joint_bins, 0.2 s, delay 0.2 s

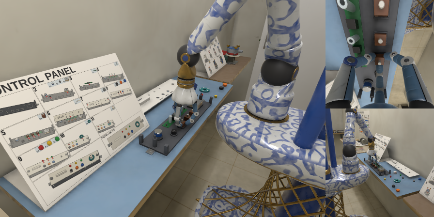R joints -72 22 -41 134 28 32 -142, 325 188 30, 0 0 -100, -88 48 0, 21, tips 0 -19 146, 17 9 146, -15 8 145. Torso joints 527. Base. Camera 72 783 433, 44 -76 -48, -86 -51 3

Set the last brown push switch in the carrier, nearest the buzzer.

128 128 128 128 128 128 128 49 128 124 129 132 131 129 125 130 129 128 128 128 128
